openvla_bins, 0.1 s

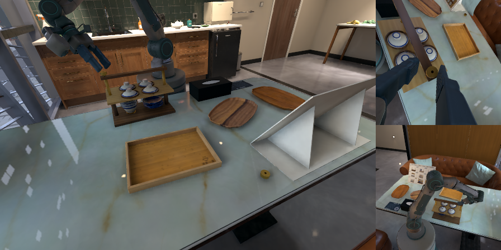R -371 -241 721, 60 77 21, -28 46 -84, 42. Base. Camera 1187, -3 -83 -56

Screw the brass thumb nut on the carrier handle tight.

129 128 130 125 90 112 119 128 128 128
